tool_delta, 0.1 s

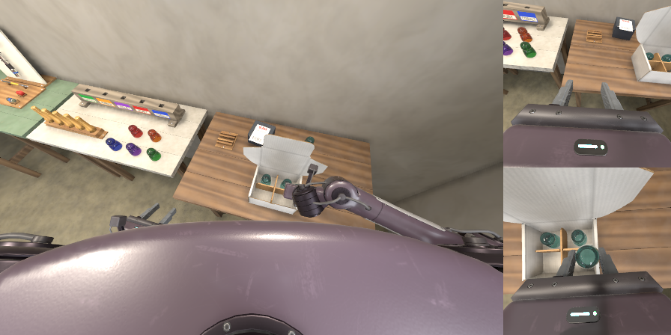R 176 612 229, 12 87 48, 97 0 -24, 43. L -297 571 140, 21 57 79, 97 0 -26, 54. Base. Head 0 62. Camera 769, 0 88 47, 100 0 0

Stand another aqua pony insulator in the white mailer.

R488474499499500502491 L500500500 B500500500
